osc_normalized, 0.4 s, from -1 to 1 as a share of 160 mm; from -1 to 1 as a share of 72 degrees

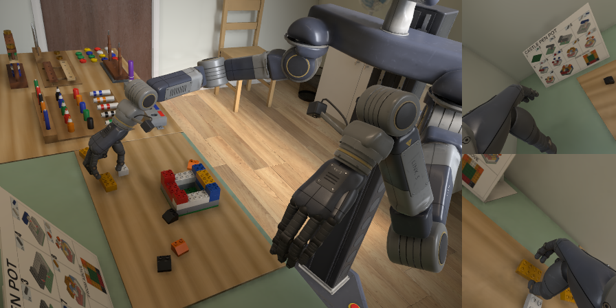R 601 -415 61, -1 1 -100, 99 -12 -1, 45, tips 15 17 124, 24 77 126, 6 77 126, -10 40 66, -21 39 59. L 548 186 287, 0 0 -100, -100 0 0, 96, tips 15 12 123, 21 -106 124, 4 -106 125, -13 -107 122, -28 -104 102. Base. Camera 962 393 718, -61 -57 -55, -74 66 12

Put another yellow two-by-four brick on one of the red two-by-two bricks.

[0.011, -0.006, -0.014, 0.000, 0.000, 0.000, 0.05, 0.000, 0.000, 0.000, 0.000, 0.000, 0.000, 0.000, 0.000, 0.000, 0.000, 0.000, 0.000, 0.000, 0.000, 0.000, 0.000, 0.000, 0.000, 0.000, 0.000, 0.000, -1.00, 0.000, 0.000, 0.000, 0.000, 0.000, 0.000, 0.000, 0.000, 0.000, 0.000, 0.000, 0.000, 0.000, 0.000, 0.000, 0.000, 0.000, 0.000]
